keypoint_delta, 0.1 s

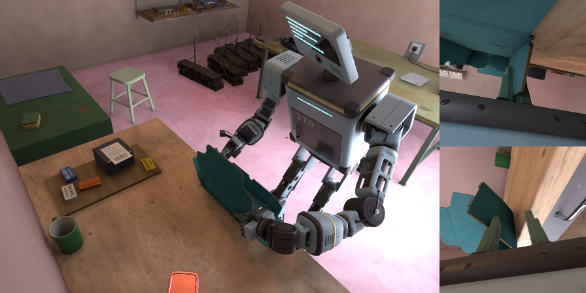R 33 844 948, -64 11 -76, -25 90 35, 41. L 109 831 657, -58 40 71, -78 0 -63, 3. Base. Camera 1772, 3 63 78, 100 -5 0

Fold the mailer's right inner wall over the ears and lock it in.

R515491468486485512490497507 L499505502506503504499503498 B500500500
